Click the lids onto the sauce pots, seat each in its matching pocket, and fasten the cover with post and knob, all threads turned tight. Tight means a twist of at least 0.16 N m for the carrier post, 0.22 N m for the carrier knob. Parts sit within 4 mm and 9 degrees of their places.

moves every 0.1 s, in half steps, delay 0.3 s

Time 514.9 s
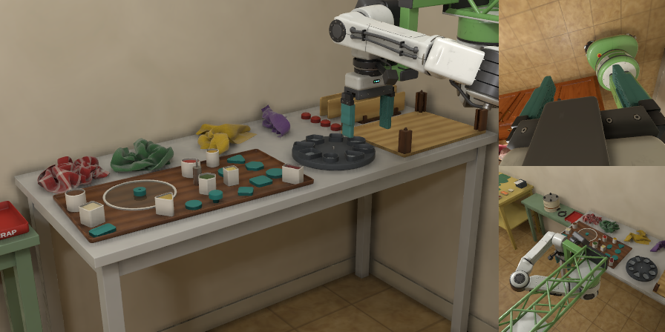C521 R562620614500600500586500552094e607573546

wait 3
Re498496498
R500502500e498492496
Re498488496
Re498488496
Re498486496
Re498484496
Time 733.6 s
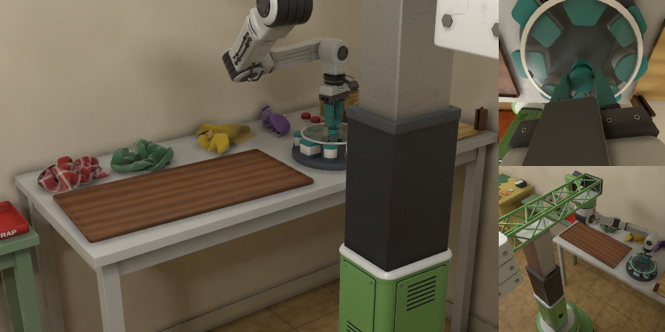C521 R563671784500600500575500566038e492609741

R500498500500608500500
R500498500500608500500e495470516
R500498500500608500500
R498498500500608500500
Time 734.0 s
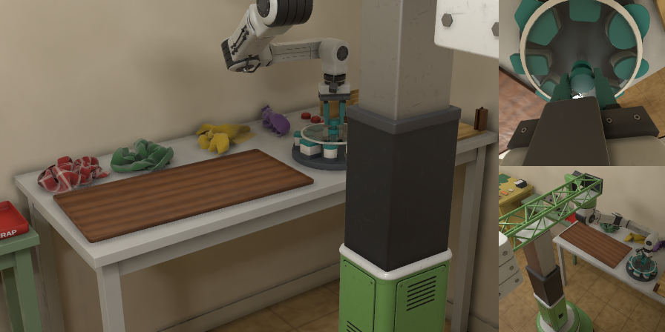C521 R563671784500600500600500493038e491603745

R498498500500608500500e497474512
R498498500500608500500
R498498500500608500500e499472512
R498498500500608500500
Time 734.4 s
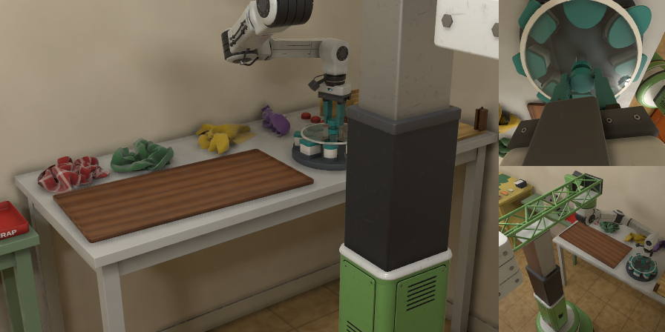C521 R563671784500600500566500425038e490597748

R498498500500608500500
R498498500500608500500e501476510
R498498500500608500500
R498498500500608502500
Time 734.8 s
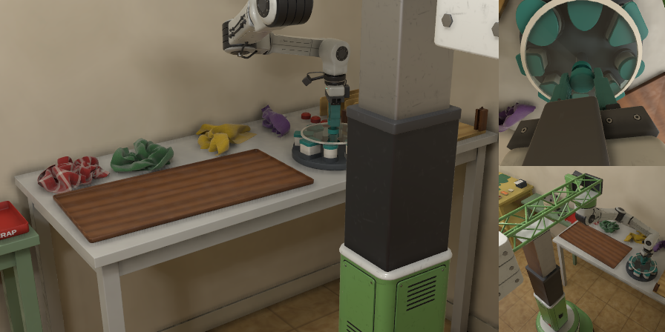C521 R563671784500600500493500400038e490592750

R498498502502608502500e503480510
R498498502502608500500
R498498502500608500500e503480508
R498498502500608500500
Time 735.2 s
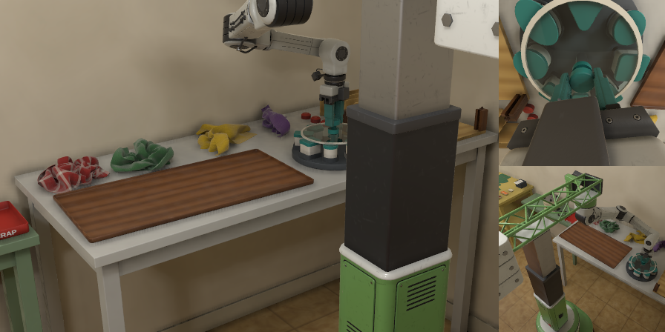C521 R563671784500600500425500434038e491588752

R498498502502610500500
R498498502502586500500e503484506
R500498502502546500500
hold
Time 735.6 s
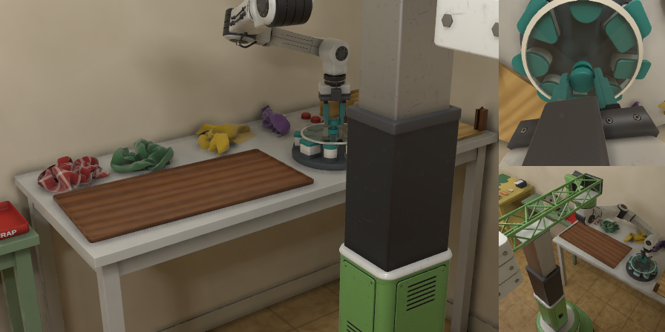C521 R563671784500600499400500506038e492585754

hold
R498498502500504500510
R498498502500504500509
hold
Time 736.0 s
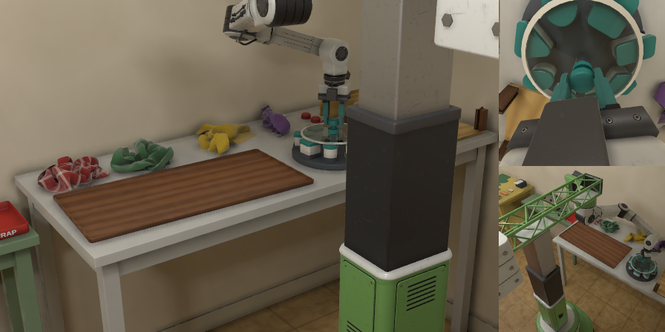C521 R563671784500600500406500533038e492583754

R500498502502504500500
R502496498
R500488498
R500474500
R500448500
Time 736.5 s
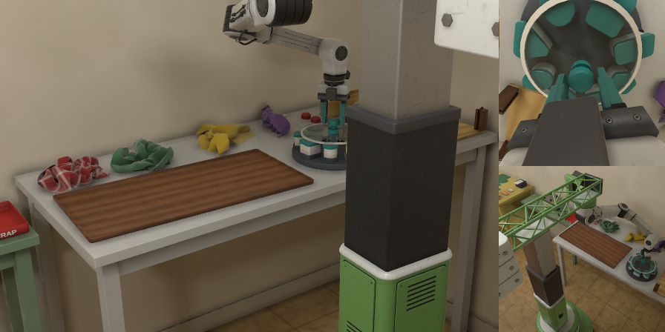C521 R563671784500600500406500534047e492582755

R499426494500496500500
R492416479500486500500e474452502
R487420463500476500500e466454497
R482438453498472500500e465464493
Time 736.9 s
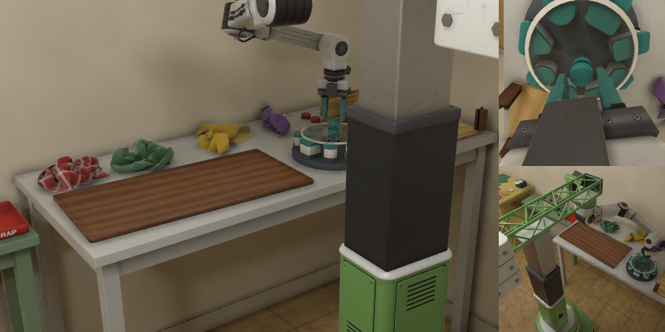C521 R563665784500600500406500535047e491579755

R484460453498472500538
R487476467500478500500
R492486479500486500500
hold
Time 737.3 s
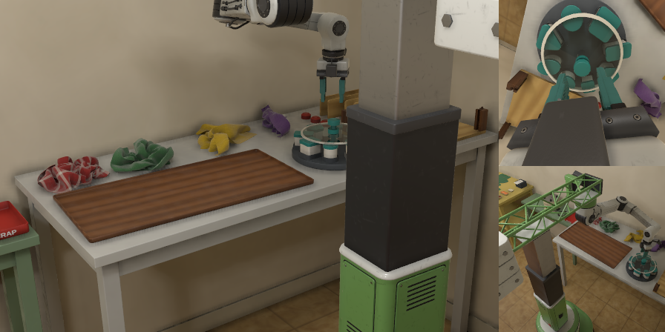C521 R561649778500600500402500521047e484570754

hold
hold
hold
hold
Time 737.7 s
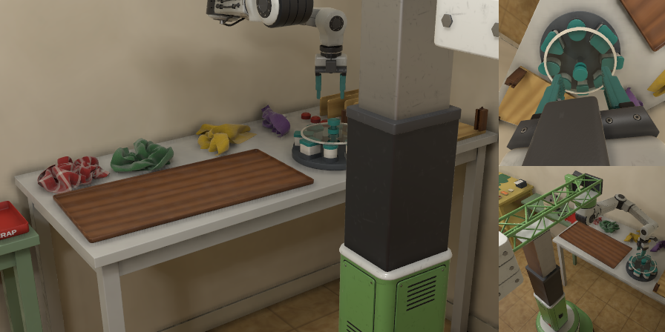C521 R559646772500600500400500510065e480569753

hold
hold
hold
hold
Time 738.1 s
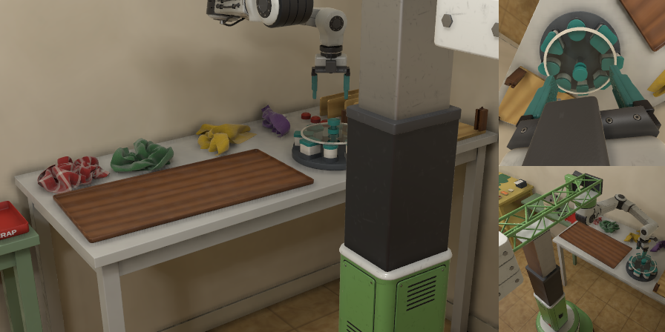C521 R559646773500600500401500510085e481569753

hold
hold
hold
hold
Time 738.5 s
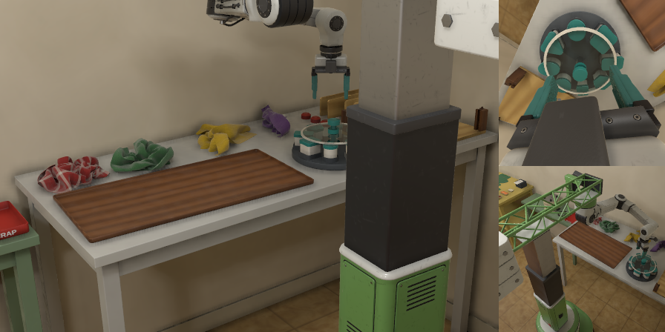C521 R559646773500600500401500510085e481569753

hold
hold
hold
hold
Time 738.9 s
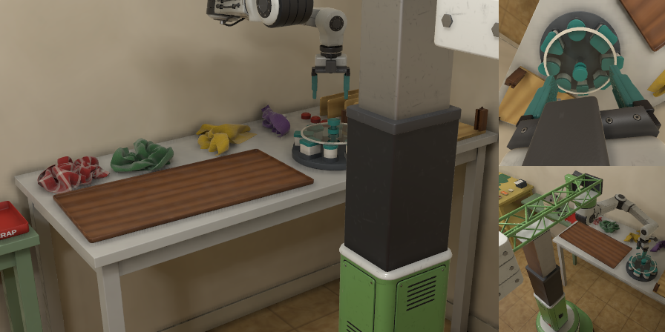C521 R559646773500600500401500510085e481569753

done
